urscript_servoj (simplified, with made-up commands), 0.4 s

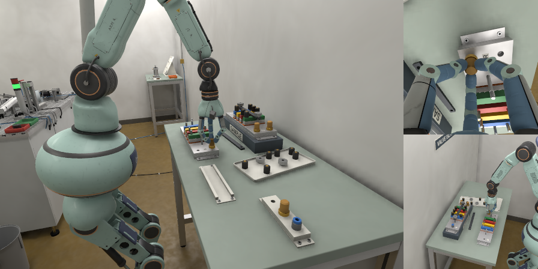R joints 14 19 127 3 25 -155, 350 -98 63, 1 -2 -100, -75 67 -2, 14, tips 0 -14 146, 13 7 146, -13 8 146. Torso joints 267. Base. Camera 125 -886 390, 22 91 -35, 97 -25 -4
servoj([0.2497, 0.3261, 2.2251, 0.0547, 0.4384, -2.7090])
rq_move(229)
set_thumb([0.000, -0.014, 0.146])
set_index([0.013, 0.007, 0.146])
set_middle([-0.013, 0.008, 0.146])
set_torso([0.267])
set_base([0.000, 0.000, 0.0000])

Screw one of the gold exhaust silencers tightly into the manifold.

servoj([0.2467, 0.3305, 2.2160, 0.0408, 0.4552, -1.8831])
rq_move(255)
set_thumb([0.000, -0.002, 0.140])
set_index([-0.001, -0.001, 0.138])
set_middle([0.002, -0.002, 0.137])
